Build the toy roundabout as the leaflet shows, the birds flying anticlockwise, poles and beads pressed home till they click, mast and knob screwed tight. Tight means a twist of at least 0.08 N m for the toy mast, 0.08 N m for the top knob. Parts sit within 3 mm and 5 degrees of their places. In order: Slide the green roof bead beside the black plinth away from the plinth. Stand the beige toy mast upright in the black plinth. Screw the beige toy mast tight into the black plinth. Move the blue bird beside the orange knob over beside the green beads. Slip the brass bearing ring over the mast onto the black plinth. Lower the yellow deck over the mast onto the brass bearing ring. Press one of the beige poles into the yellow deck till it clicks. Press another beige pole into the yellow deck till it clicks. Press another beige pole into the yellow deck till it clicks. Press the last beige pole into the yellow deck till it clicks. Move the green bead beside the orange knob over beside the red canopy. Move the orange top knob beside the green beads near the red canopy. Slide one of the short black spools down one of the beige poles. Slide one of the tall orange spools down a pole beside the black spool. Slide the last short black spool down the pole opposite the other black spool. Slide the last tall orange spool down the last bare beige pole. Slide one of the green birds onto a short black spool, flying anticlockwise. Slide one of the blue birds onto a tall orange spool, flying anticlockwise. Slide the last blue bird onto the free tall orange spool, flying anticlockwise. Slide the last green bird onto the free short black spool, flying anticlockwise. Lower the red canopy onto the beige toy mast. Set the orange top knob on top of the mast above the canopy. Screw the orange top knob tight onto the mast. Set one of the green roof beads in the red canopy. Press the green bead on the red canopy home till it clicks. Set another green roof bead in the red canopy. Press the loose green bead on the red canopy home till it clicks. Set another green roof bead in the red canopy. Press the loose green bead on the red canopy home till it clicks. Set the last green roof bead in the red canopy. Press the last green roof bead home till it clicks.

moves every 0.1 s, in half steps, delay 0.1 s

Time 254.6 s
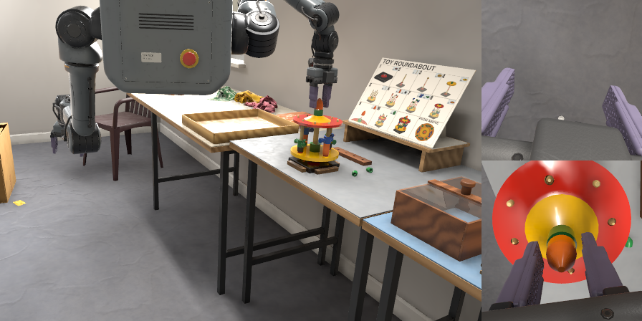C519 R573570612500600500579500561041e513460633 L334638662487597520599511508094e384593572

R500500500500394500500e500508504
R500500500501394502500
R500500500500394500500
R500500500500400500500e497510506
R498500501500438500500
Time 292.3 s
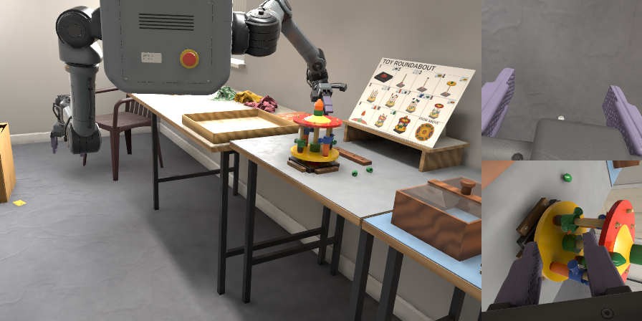C519 R589587645507562422505421438043e533494646 L334638662488597520599511508094e384593572

R508532511535506506497
R507534512535506506500
R507534512537506505500e523480488
R507534512537506505500e519486490
R504534512536508508500e519496492
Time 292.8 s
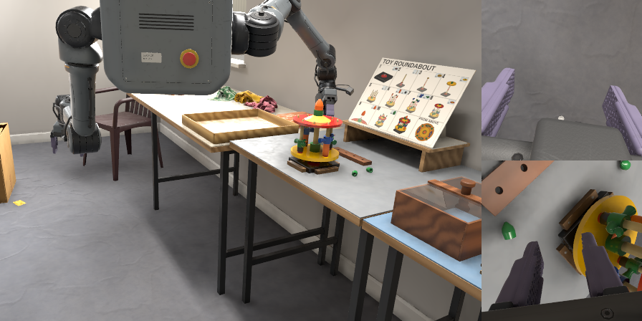C519 R591596648499585447505447415040e540486642 L334637662488597520599511508094e384593572

R504536512536508508500
R504534512536508508500
R505532513536508508500e532498487
R505532513534508509500e535500486
R504530512532506508500e539502484
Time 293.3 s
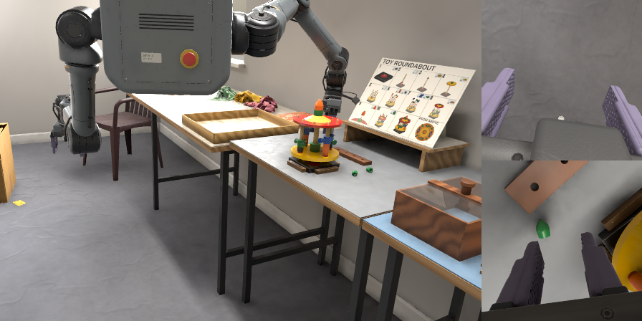C519 R592606652488598481500481402040e549485638 L334637662487597520599511508094e384593572

R503526510529506507500e532508487
R504520507523506506500e521512493
R503514505516504505500e514512497
hold
R501502502503500501500
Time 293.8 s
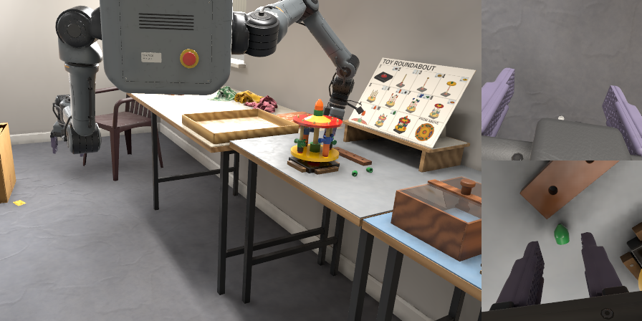C519 R593611654483599500497499400040e554487637 L334638662487597520599511508094e384593572

hold
hold
R497526499
R496552500500502500500e495552516
R495554498e488562520
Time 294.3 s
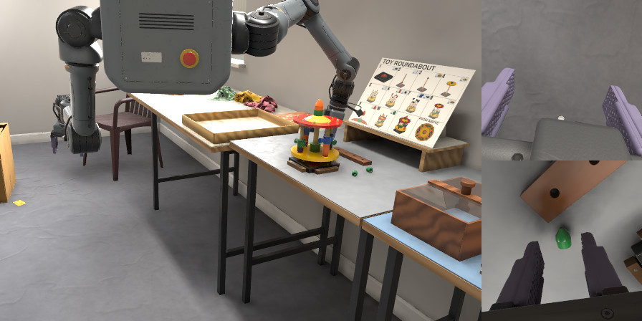C519 R592617654483598500496500400040e554493638 L334638662487597520599511508094e384593572

R496542500e488550516
R498522501e493528508
hold
R500500500
R500500500500500500460
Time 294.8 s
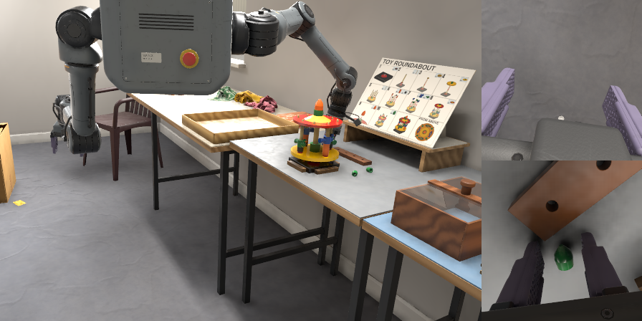C519 R592622654483598500496500400040e553500640 L334638662487597520599511508094e384593572

hold
hold
hold
hold
hold
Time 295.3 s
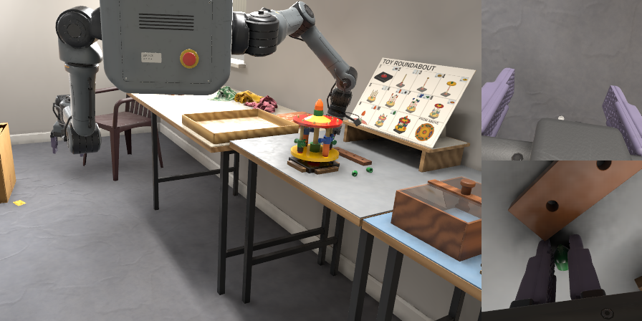C519 R592622654483598500496500400017e553500640 L334638662487597520599511508094e384593572

R500494500
R499468498497504499500
R495442496491506496500
R493430490481512494500
R491432487473518492500
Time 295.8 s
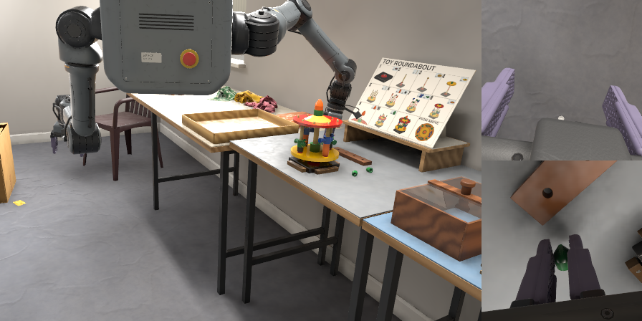C519 R591612653485599495491493401017e548491641 L334638662487597520599511508094e384593572

R491440482469520489500
R491448482468520487500
R489450483469520485500
R491450482469520485500
R491450482471520484500
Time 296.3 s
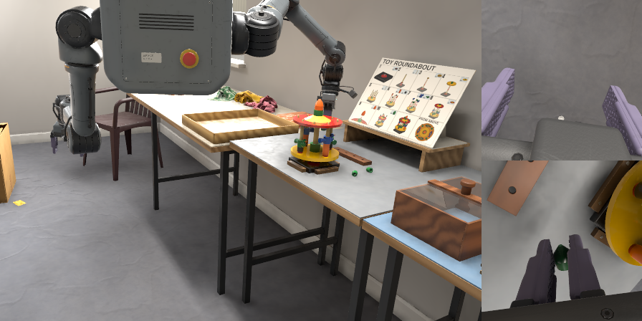C519 R588596648494595469469468410017e536483642 L334637662487597520599511508094e384593572

R492450484473520483500
R489450483472518481500
R489452483472518481500
R487452484472518481500
R488452482473516478500
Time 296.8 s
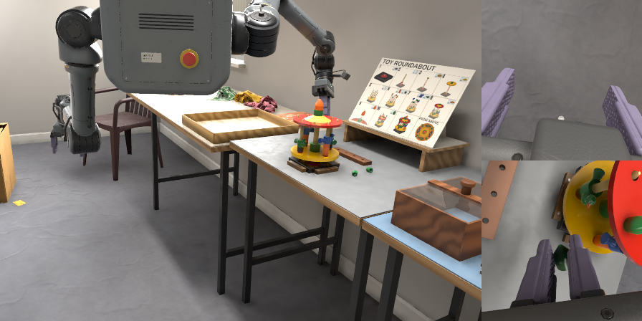C519 R586584644502585448449456426017e528480642 L334637662487597520599511508094e384593572

R485454481472516477500
R482458480472516477500
R482460480473514476500
R482464478475514475500
R478468476475514475500
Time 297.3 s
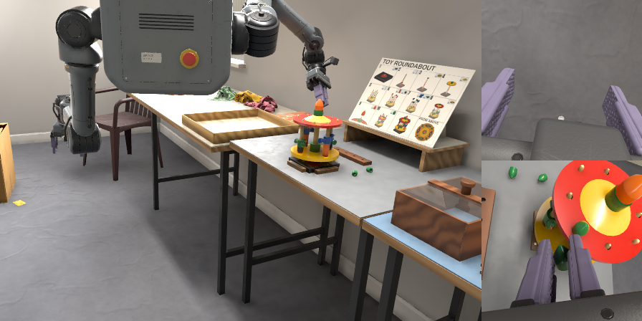C519 R581572639510568427429454447017e519479643 L334638662487597520599511508094e384593572

R474472473474512473500
R471480470474510473500
R465490469474510473500
R464496467476510472500
R464500467476508472500
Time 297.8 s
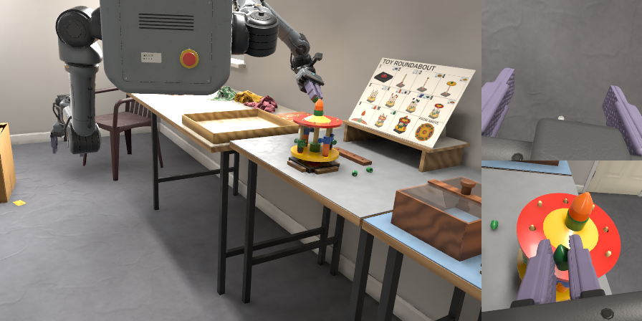C519 R573566631516545412413464465017e508483644 L334638662487597520599511508094e384593572

R464504467475506470500
R462506468477504469500
R463508470477504469500
R465510469478504471500
R469510471479502473500
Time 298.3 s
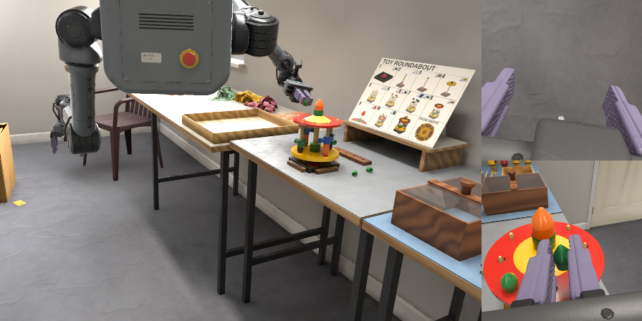C519 R562568621521517404404486476017e495494645 L334638662487597520599511508094e384593572

R471510475480500475500
R476510481484500479500
R484508486490500485500
R493504495
hold
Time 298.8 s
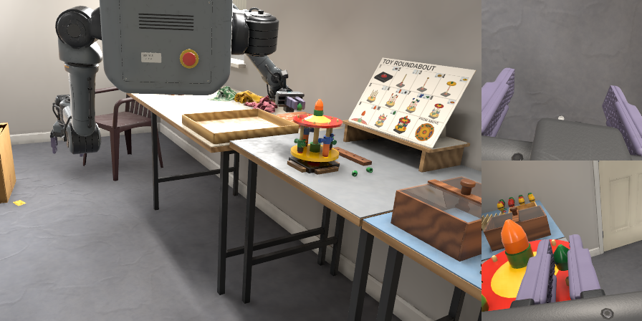C519 R557570616523501403403500477017e491502645 L334638662487597520599511508094e384593572

hold
R500500500500500500500
R500502500
R500512500
R500522500
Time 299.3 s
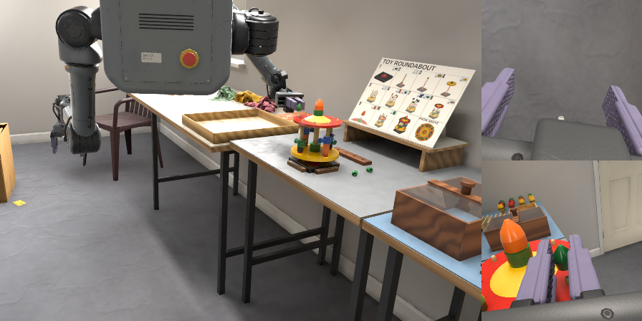C519 R557571616523501403403500477017e492502645 L334638662487597520599511508094e384593572

R500526500
R500524500
R500514500
hold
hold
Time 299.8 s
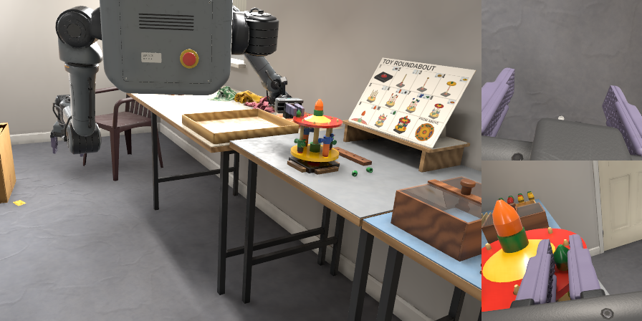C519 R557576616523501403403500477017e494505646 L334638662487597520599511508094e384593572

R500500500500500500518
hold
hold
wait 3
R498498505
R493492533497500504500
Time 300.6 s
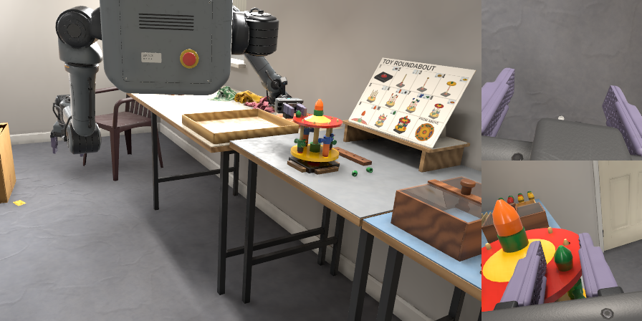C519 R557576616523501403403500477035e494505646 L334638662487597520599511508094e384593572

R488488558496500509500
R487488557495500521500
R491490539495500532503
R495496521490500537500
R497500511490500537500e525496505
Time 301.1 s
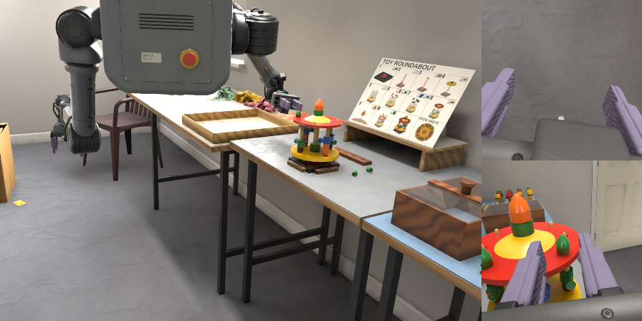C519 R554574628523501403404484477035e497503646 L334637662487597520599511508094e384593572

R497502506491500539500e525494505
R499500507491500539504
R498502505491500539500
R497504504491500539500
R499504503490500537500
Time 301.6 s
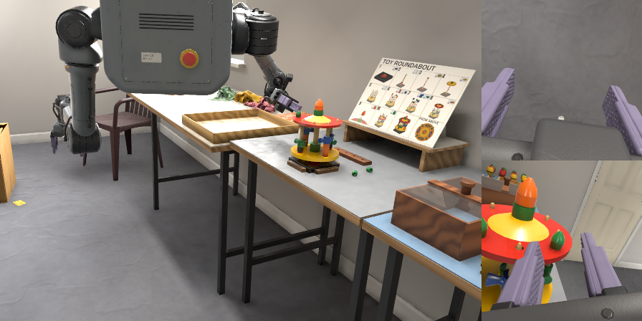C519 R553574630523500403418446480039e503502648 L334638662487597520599511508094e384593572

R499504503492500536500
R499506503492500536503
R501506502491500539500
R501506502491500539500
R500506500490500537500e505506502
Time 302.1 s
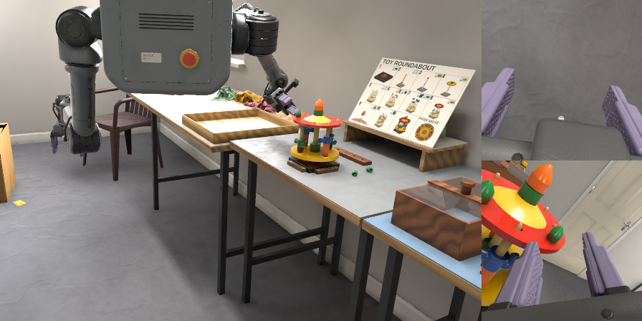C519 R553575631523500403440421486042e507503648 L334638662487597520599511508094e384593572

R500508500490500537500e497508499
R500510500491500539500e495508498
R500508500493500538503e497504499
R500508500492500536500e498506501
R500506500491500534500e497506499
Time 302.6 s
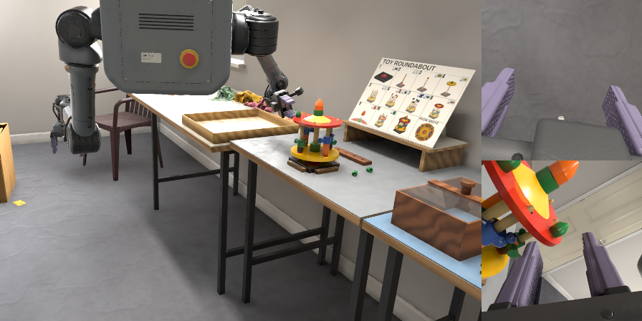C519 R553577631523500403476403494042e507505648 L334638662487597520599511508094e384593572

R500506500493500533500
R500506500494500526500e497506499
R501504497496500518500
R503502480
R508500464
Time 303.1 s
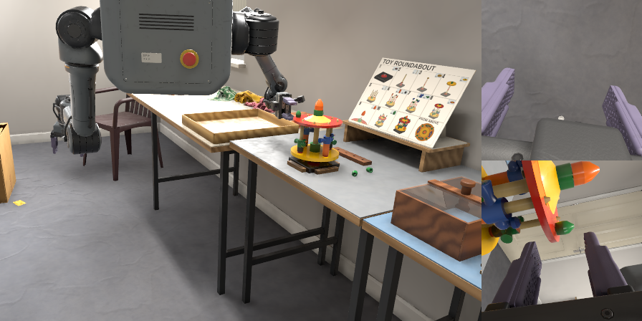C519 R554579630523500403500400500045e506506648 L334638662487597520599511508094e384593572

R510500451
R512500446
R510500451
R510500463500500500460
R507500478500500500460
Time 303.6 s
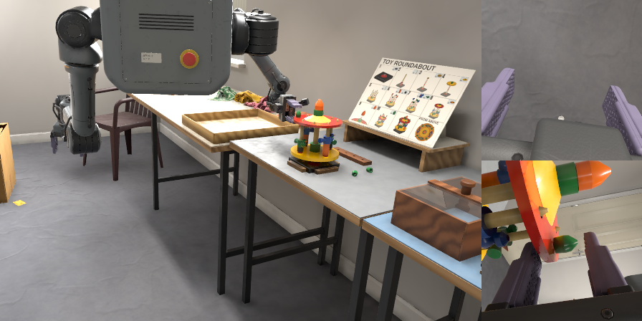C519 R556579617523500403500400500045e499508647 L334638662487597520599511508094e384593572

R502500492500500500460
hold
R500500500
R500500500500500500464
hold
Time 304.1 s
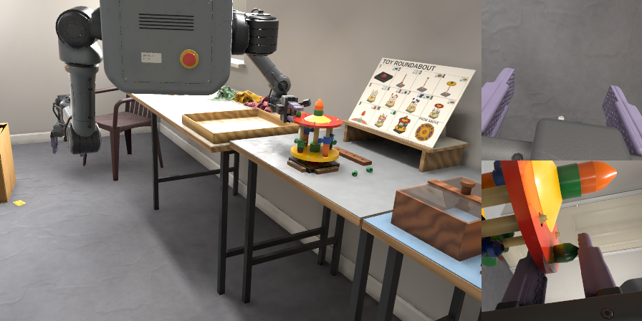C519 R557579615523500403500400500033e498509647 L334638662487597520599511508094e384593572

hold
hold
hold
R500500500504500498513
hold
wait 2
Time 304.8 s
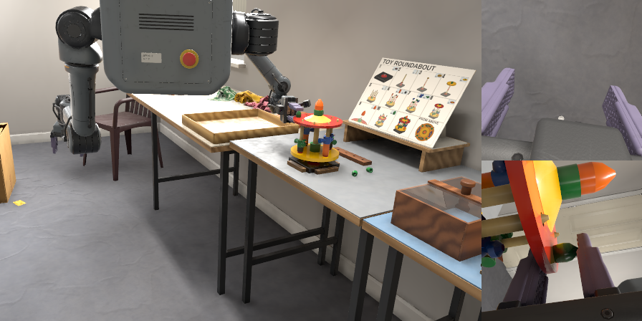C519 R557579615523498403500400502032e498509647 L334638662487597520599511508094e384593572

hold
hold
hold
hold
R492500532
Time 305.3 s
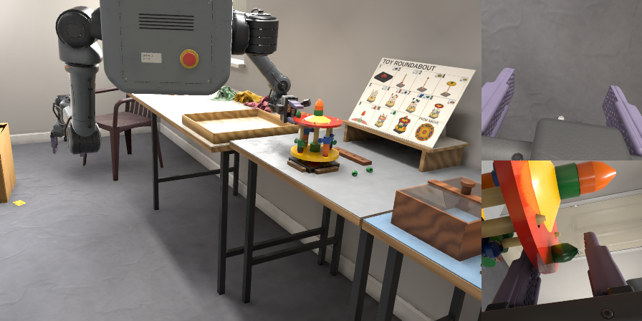C519 R557579615523500403500400500045e498509647 L334638662487597520599511508094e384593572

R485500565501500502500
R485496583506500503500
R490494578513500502500
R500490547525500505500
R511486512533500507500
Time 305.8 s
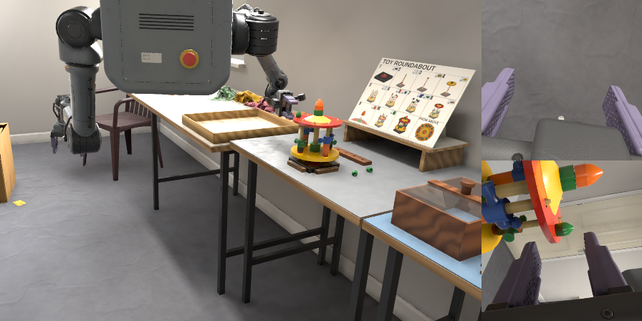C519 R554578633523507403502400493045e506503648 L334638662487597520599511508094e384593572

R519484492536500508500
R520484487537500510500
R521482484539500509500
R521482484539500509500
R519482485537500510500e467462481
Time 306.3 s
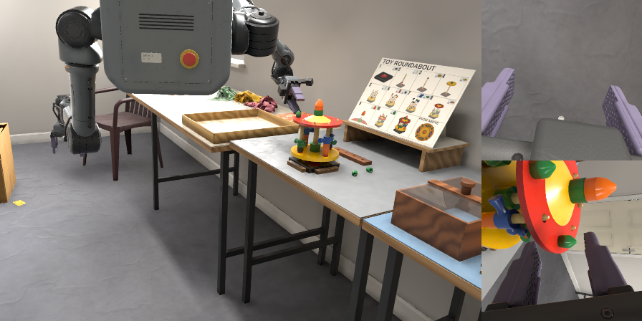C519 R560573630521546414511411455045e497486643 L334638662487597520599511508094e384593572

R520482487537500510500e472464481
R520482487538500507500e480460479
R520480487536500508500
R520480487536500508500
R520480487537500510500
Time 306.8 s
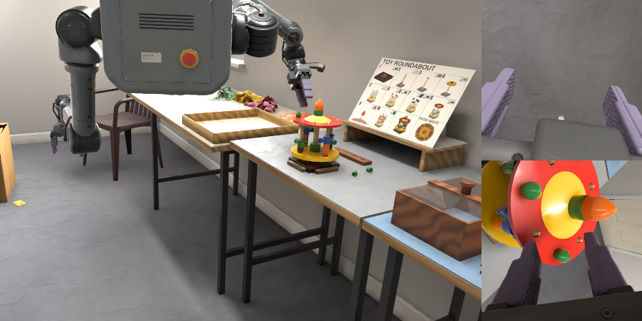C519 R565568626515575435517433427045e492475638 L334638662487597520599511508094e384593572

R521480489537500510500
R519480490538500507500
R519478490538500507500
R519476490537500510500
R521476489537500510500
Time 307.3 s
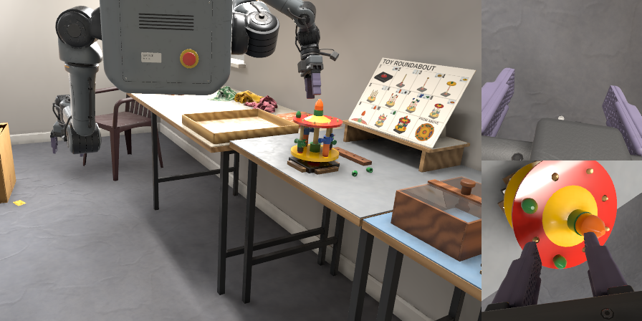C519 R571562623508594466522465409045e496462631 L334638662487597520599511508094e384593572

R519478490536500508500
R518478491534500509500
R516478492532500508500e545452465
R514482492525500505500
R509488495517500502500
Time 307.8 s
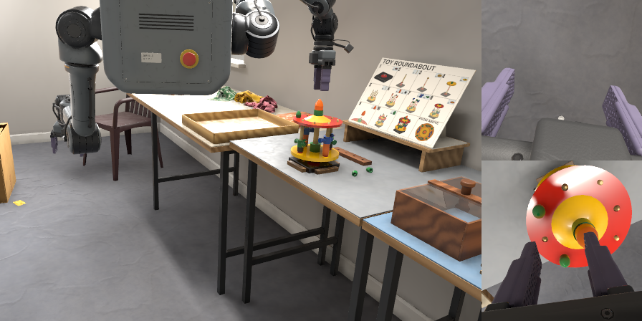C519 R575556621501600494523494403045e505452625 L334638662488597520599511508094e384593572

R504496498508500502500
hold
hold
hold
B499500500
B493497500
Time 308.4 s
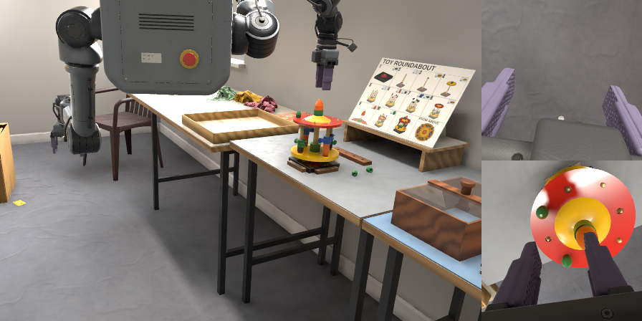C519 R576556620500600500523500403045e509449622 L334638662487597520599511508094e384593571

B481491500
B467485500
B456481500
B449478499
B447476499
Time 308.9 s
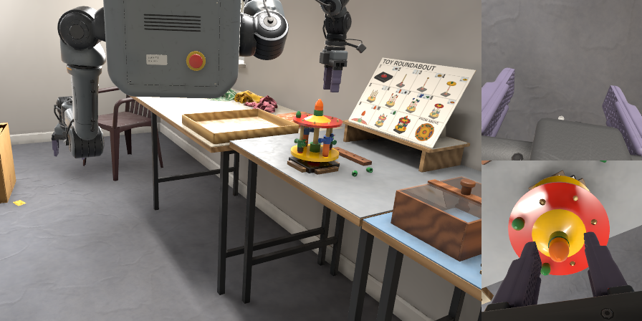C519 R583555608500600500523500403045e516449610 L341637650488597520599511508094e390593559

R500498500 B449477500
B456480500
B465485500
B478490500
B491496500
